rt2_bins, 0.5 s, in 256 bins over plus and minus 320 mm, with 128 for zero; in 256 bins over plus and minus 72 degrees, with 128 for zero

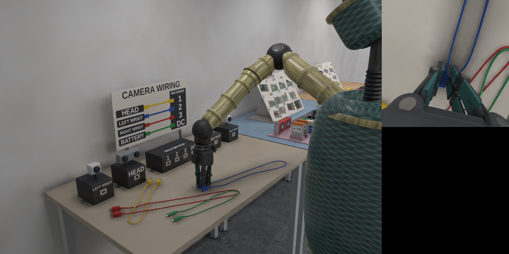R 649 -28 847, -1 1 -100, -95 33 1, 17. Base. Camera -122 969 1485, 61 -73 -30, -77 -63 -3

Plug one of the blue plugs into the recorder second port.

0 147 113 154 129 127 76 255 128 128 128
